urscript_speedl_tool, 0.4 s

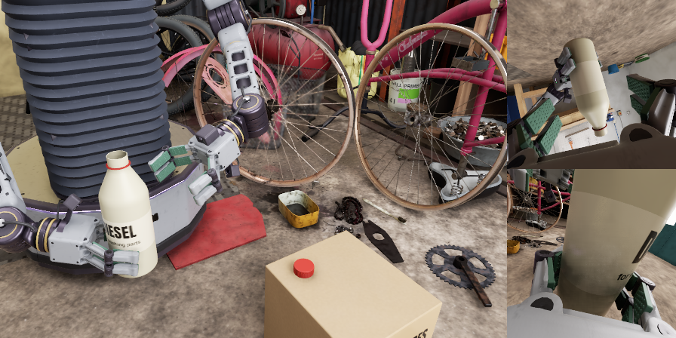R -220 501 599, 98 17 1, 0 1 -100, 79. L -155 403 664, -64 34 -69, 73 1 -68, 112. Camera 803, 0 49 87, 100 0 0

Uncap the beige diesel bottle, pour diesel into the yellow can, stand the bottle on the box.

speedl(in_tool([0.000, 0.000, 0.000, 0.00, 0.00, 0.00]), a=5) # right
rq_move(101) # right
speedl(in_tool([-0.010, -0.015, 0.008, 0.04, -0.03, 0.04]), a=5) # left
rq_move(0) # left
